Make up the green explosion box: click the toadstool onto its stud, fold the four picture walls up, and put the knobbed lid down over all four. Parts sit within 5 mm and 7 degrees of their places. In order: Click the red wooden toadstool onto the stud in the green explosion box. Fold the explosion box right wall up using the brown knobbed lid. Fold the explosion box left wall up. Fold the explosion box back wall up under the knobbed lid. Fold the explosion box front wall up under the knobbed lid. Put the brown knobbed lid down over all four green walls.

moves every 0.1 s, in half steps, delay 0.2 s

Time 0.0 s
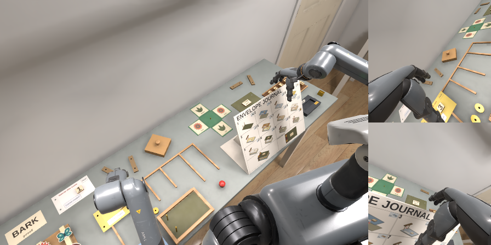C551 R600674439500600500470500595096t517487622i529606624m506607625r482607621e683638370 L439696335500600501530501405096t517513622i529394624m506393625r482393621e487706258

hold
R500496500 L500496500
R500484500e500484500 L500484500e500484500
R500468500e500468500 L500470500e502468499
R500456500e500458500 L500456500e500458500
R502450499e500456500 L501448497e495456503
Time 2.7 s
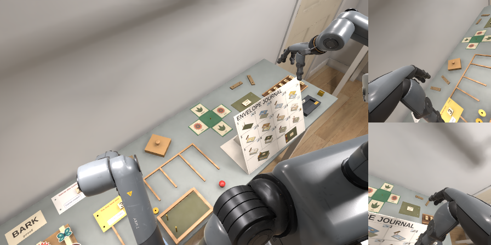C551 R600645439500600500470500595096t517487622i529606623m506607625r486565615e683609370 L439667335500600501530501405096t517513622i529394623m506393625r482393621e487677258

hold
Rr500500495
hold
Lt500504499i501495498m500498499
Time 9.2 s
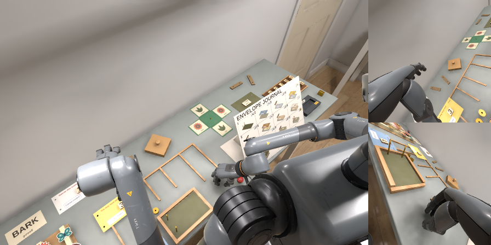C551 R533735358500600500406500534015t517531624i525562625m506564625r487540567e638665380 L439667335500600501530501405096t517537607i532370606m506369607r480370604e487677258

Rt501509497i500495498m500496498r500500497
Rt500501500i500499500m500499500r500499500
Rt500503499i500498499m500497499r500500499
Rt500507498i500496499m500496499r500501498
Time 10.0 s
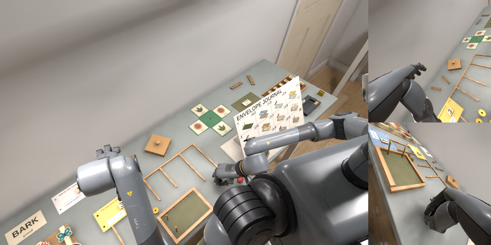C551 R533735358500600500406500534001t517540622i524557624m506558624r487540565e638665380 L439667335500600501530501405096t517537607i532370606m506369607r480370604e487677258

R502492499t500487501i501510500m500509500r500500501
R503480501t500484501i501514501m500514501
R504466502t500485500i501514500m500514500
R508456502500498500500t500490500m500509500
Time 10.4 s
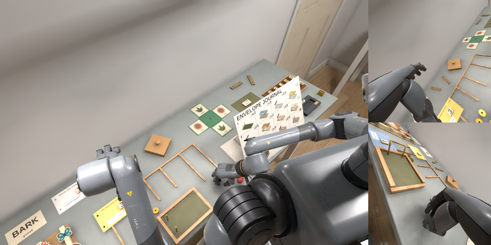C551 R533734358500600500406500534018t517530623i525564624m506564624r487541567e638665380 L439667335500600501530501405096t517537607i532370606m506369607r480370604e487677258

R521460504500496500500
R536472507500494500500
R548482512500492500500e550470506
R559488514500492500500e558466501
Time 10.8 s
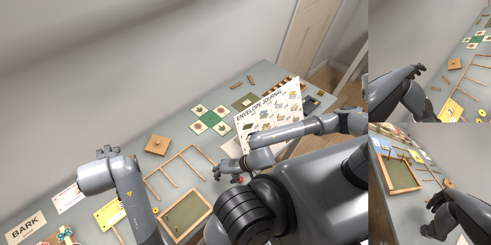C551 R536725359500600500405500533041t517518623i526576624m506576624r487540567e641661383 L439667335500600501530501405096t517537607i532370606m506369607r480370604e487677258

R561492513500492500500e558462501
R554494513500492500500e551462501
R538496510499494498500
R522498506499496498500
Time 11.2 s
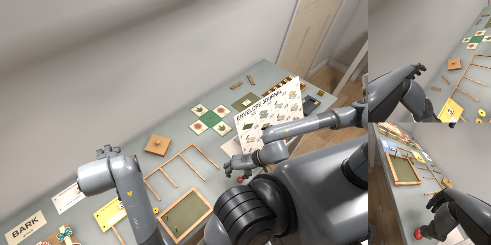C551 R548723362499600500404499527042t517517623i526576624m506576624r487540567e653653384 L440667335500600501530501405096t517537607i532370606m506369607r480370604e487677258

R510500501
R505500501
R503500501
hold
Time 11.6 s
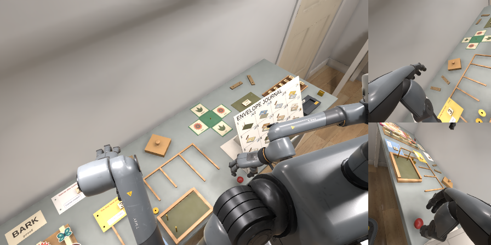C551 R553722363500600500403500524042t517517623i526576624m506576624r487540567e658649384 L439667335500600501530501405096t517537607i532370606m506369607r480370604e487677258

hold
R500506500
R500514500
R503524501
R504532500
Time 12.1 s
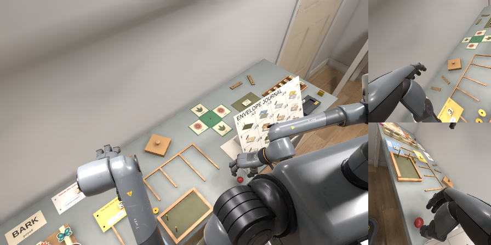C551 R553723363500600500403500524042t517517623i526576624m506576624r487540567e658649383 L439667335500600501530501405096t517537607i532370606m506369607r480370604e487677258

R503536501
R502534499
R500528500
R500522500
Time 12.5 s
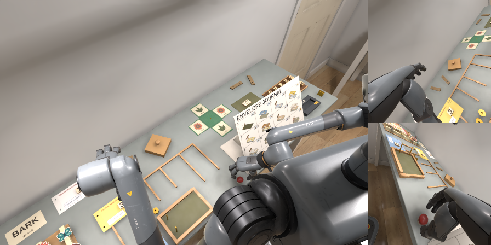C551 R553730363500600500403500524042t517517623i526576624m506576624r487540567e658651382 L439667335500600501530501405096t517537607i532370606m506369607r480370604e487677258

R500514500
R500508500
hold
hold
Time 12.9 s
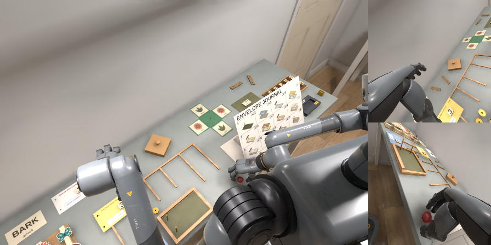C551 R553734363500600500403500524042t517517623i526576624m506576624r487540567e657654381 L439667335500600501530501405096t517537607i532370606m506369607r480370604e487677258

hold
R501504497
R500506496t500503500i500498500m500498500
Rt500509500i499493500m500492500
Rt500512500i499489500m500489500
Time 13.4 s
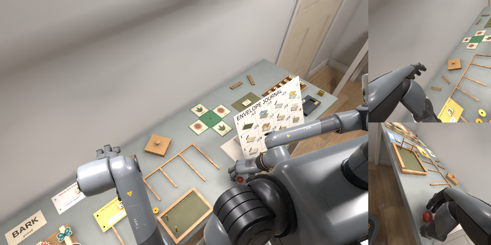C551 R554735363500600500403500524042t517517623i526576624m506576624r487540567e657654381 L439667335500600501530501405096t517537607i532370606m506369607r480370604e487677258

Rt500511500i499489500m500488500
Rt500510500i499490500m500490500
Rt500501500i500501500m500500499
Rt501506498i500501499m500500498r500500498
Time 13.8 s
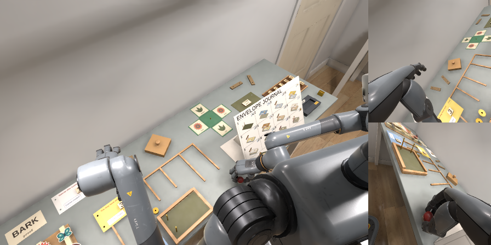C551 R553735363500600500403500524022t517527624i525566625m506565625r487540567e657654381 L439667335500600501530501405096t517537607i532370606m506369607r480370604e487677258

Rt501508497i500500499m500499498r500500497
Ri500498499
Rt500508498i499494499m500494499r500500497
R500500500m500493499r500500497
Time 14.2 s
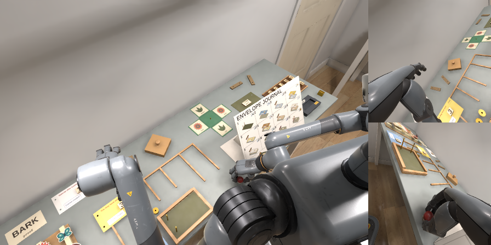C551 R553735363500600500403500524021t517529623i525567625m506567624r487541564e657654381 L439667335500600501530501405096t517537607i532370606m506369607r480370604e487677258

hold
Rr500500497
Rt501510498
R500496500t501511498i500495499m500494498r500501497
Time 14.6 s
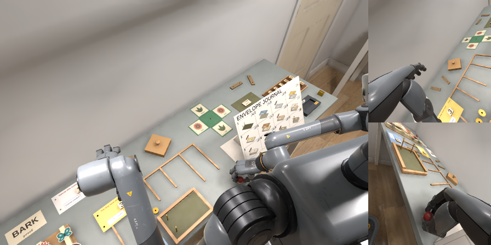C551 R553735363500600500403500524021t517528623i525566625m506565625r487541561e657654381 L439667335500600501530501405096t517537607i532370606m506369607r480370604e487677258

R498490501t501511497
R492480502r500501498
R484470505t501511497i500494498r500501498
R470458504500502500500m500494497
